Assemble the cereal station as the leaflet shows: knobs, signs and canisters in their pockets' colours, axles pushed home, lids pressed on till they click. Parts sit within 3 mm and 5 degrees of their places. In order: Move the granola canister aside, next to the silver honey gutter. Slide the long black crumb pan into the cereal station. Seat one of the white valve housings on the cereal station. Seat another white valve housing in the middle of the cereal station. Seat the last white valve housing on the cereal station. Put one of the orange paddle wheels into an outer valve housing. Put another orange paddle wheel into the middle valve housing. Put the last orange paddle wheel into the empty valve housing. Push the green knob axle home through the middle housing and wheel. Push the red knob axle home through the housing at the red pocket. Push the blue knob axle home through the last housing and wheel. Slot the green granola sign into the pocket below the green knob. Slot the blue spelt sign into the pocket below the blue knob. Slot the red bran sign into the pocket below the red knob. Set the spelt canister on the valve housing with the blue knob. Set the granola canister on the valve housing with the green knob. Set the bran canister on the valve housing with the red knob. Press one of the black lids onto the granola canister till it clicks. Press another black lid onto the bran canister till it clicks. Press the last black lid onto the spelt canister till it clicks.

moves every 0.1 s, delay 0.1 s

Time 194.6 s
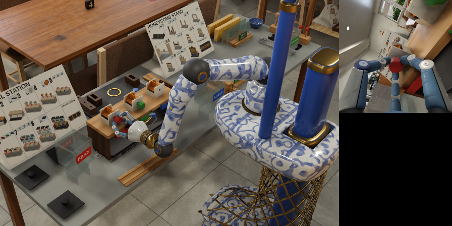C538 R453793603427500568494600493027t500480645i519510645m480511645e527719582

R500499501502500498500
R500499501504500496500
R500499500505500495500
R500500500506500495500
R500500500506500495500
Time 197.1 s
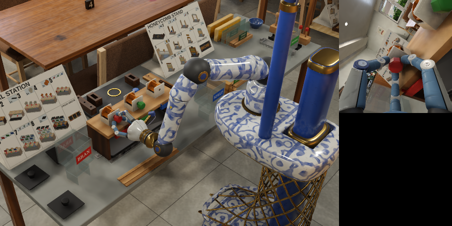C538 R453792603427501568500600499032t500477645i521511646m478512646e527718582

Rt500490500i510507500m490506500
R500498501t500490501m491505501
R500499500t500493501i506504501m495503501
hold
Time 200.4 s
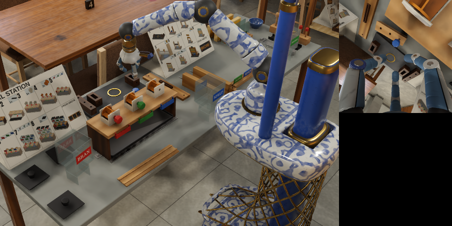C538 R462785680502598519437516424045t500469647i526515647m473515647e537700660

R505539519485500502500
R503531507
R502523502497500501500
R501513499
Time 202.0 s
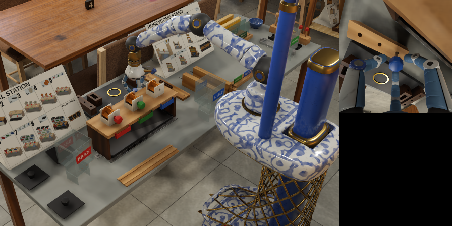C538 R464815686500600500440500420045t500469647i526515647m473515647e535717669

hold
Rt500506500i495497500m505497500
Rt500511500i490494500m510494500
Rt500503499i495498499m504498499
Rt500511496i486492494m514492494
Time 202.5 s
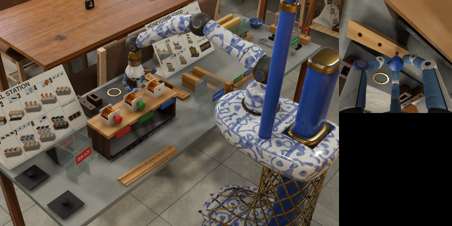C538 R464815686500600500440500420031t500477647i520511647m479512647e535717669

Rt500518492i477487487m523487487
Rt500523489i472484482m528484483
hold
Rm527484483
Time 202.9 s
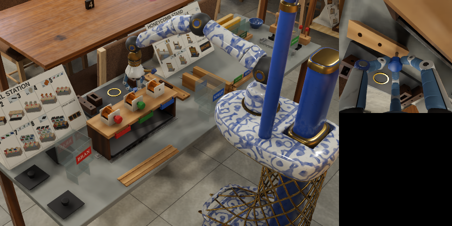C538 R464815686500600500440500420027t500479645i518510645m481511645e535717669

Ri473485483
Rt500521489
hold
R500493500
R500483500
R501469500e507484500
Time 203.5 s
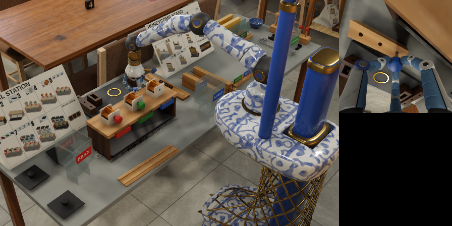C538 R464812686500600500440500420027t500479645i518510645m481511645e536715669

R501455499e509478499
R501449495505494504500
R502449488513483510500
R504454481520475514500
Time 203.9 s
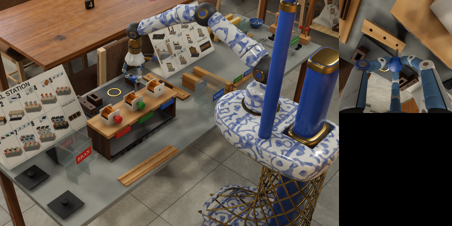C538 R464792684492599508449503414027t500479645i518510645m481511645e543699666

R506462476524473515500
R508471474527474513500
R511477472529475512500
R513482471529477510500
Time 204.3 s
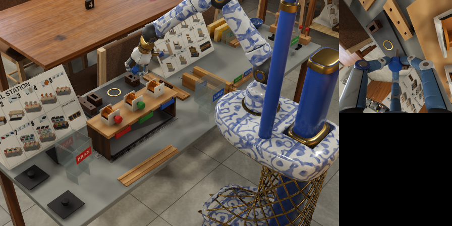C538 R466778675463585537482532407027t500479645i518510645m481511645e555675647

R514486471529481508500i472486483
R514489473530483506500
R513490472533484506500
R514491469537485507500
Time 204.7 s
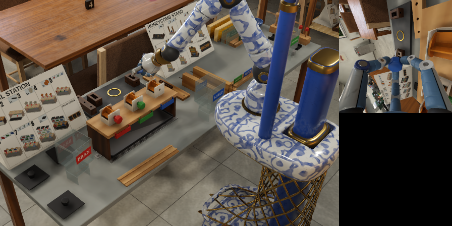C538 R473773664443560556500568427027t500479645i518510645m481511645e557669631

R515492466539487506500
R516494465539490505500
R518496465538493504500
R519498467534496503500e460535464
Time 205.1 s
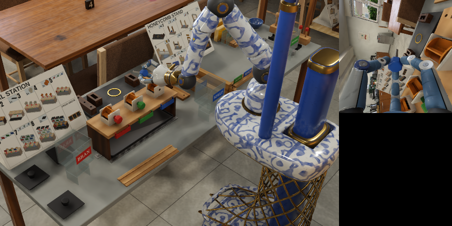C538 R480769650429521567503596473027t500479645i518510645m481511645e544677620

R516499474526499503500
R511500483517500503500
R506501492509501502500
hold
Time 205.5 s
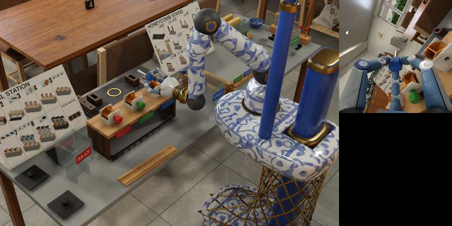C538 R485768642427501568500600499027t500479645i518510645m481511645e536686610

hold
hold
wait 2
R499500501
hold
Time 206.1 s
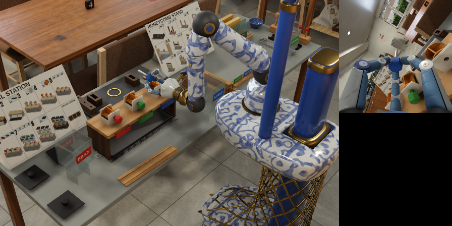C538 R485768642428500569499600500027t500479645i518510645m481511645e535687610

hold
hold
B498499500
B491495500
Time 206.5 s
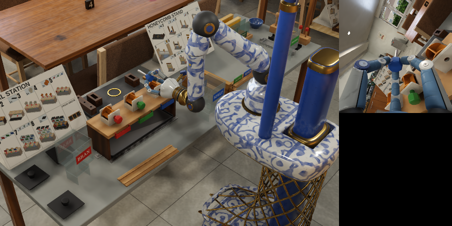C538 R485768643428500569500600500027t500479645i518510645m481511645e535687610

B480488500
B469481500
B462477500
R501500500 B457475500
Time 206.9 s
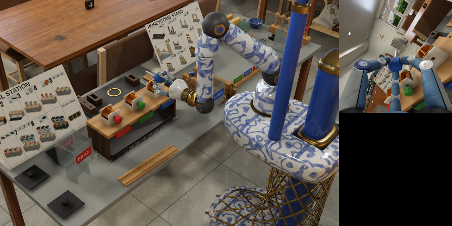C538 R498768640428500569500600500027t500479645i518510645m481511645e549687607

B458475500
B462477500
B471482500
B482490500
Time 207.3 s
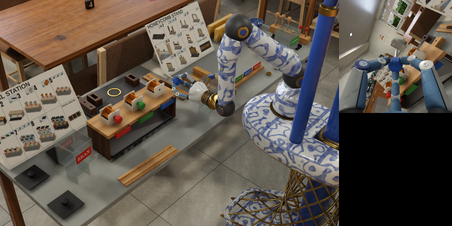C538 R517768636428500569499600500027t500479645i518510645m481511645e567687603

hold
hold
hold
hold
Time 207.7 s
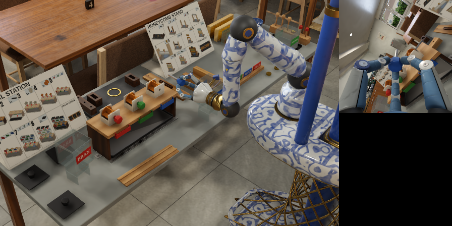C538 R518768635428500569500600500027t500479645i518510645m481511645e568687603

hold
Rm528485483
hold
hold
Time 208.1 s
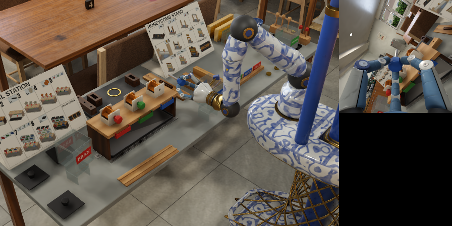C538 R518768635428500569499600500027t500479645i518511646m481511645e569687603

R502509498
R504521496
R505533495
R505540496e477540485
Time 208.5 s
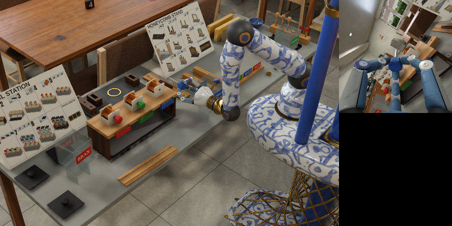C538 R520776634428500569499600500027t500479645i518511646m481511645e563695601

R502541500500500499500e481540481
R498537503
R492525509
R488515514500499500500
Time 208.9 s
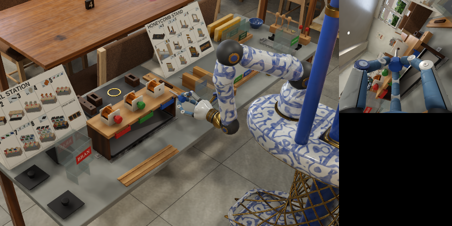C538 R519791635428500569500600500027t500479645i518511646m481511645e556710596

R486506515
R488501512
R493499508
hold
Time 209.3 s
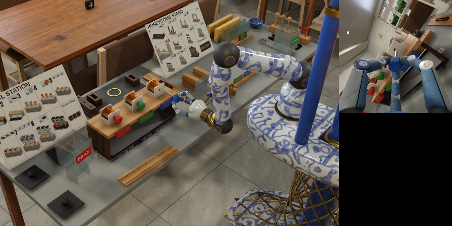C538 R514793640427499568500600500027t500479645i518511646m481511645e555711599

hold
hold
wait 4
R499500498501497500500
R498500497502494500500
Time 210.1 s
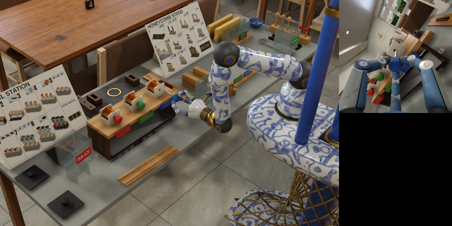C538 R514792640427500568500600500027t500479645i518511646m481511645e555711599

R498500498502495500500
Ri472487483
hold
hold
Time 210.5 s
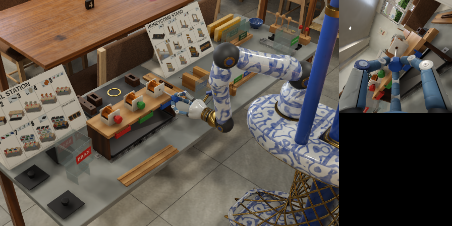C538 R513793639423498564500600502027t500479645i518511646m481511645e555712598

R500500501
R498500502501499500500
R497500503
R497500504
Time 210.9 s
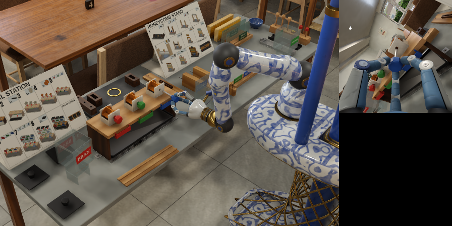C538 R512793640422498563500600503027t500479645i518511646m481511646e554713598

R497500504501500500500
R497500504
R496500504
R496499504
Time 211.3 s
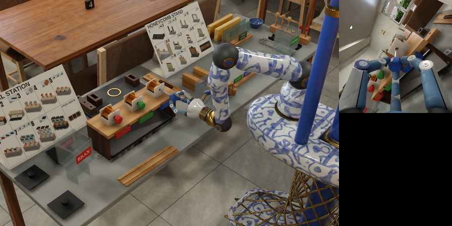C538 R511793641422497563500600504027t500479645i518511646m481511646e554713599

R496499504
R496499504
R496500504
R496500504
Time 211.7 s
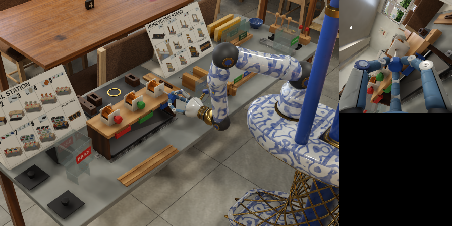C538 R509793643422497563500600504027t500479645i518511646m481511646e554713600

R497500504
R497500504
R496500503
R496499504
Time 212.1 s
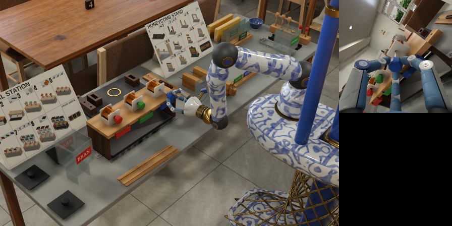C538 R507793645422497563500600504027t500479645i518511646m481511646e554713601

R496499504
R496499504
R496500504
R496500504
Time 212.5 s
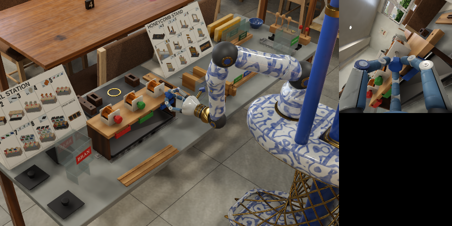C538 R505793646422497563500600504027t500479645i518511646m481511646e554713602

R497500504
R496499504
R496499504
R496499504
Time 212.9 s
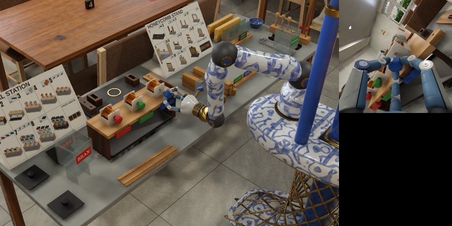C538 R504793648422497563500600504027t500479645i518511646m481511646e554713603

R496500504
R496500504
R497500504
R497499504
